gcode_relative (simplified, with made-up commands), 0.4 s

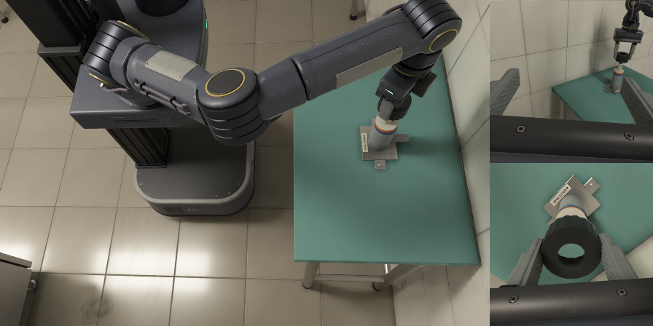R 603 -269 1003, 0 0 -100, 65 76 0, 57. L 315 237 1180, 81 -58 -7, -58 -81 -3, 110. Base. Camera 399 -706 1721, -11 39 -91, 99 3 -11

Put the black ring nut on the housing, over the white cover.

T1 G91 G1 X1.0 Y0.3 Z-29.3 A0.0 B0.0 C0.0 S54.9
